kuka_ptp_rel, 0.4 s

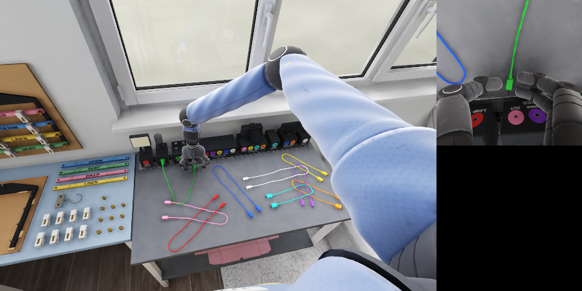R joints 82 17 -127 76 -49 2 77, 804 -60 22, -1 -1 -100, 25 97 -1, 24, tips 0 -24 159, 15 23 160, -15 23 160. Torso joints 893. Base. Head -16 49. Camera 134 41 961, 63 -21 -75, -28 -96 4

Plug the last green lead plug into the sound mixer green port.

PTP_REL {A1 -1.36, A2 -0.76, A3 -0.41, A4 -1.92, A5 0.92, A6 0.08, A7 -0.63}
GRIP(24.4)
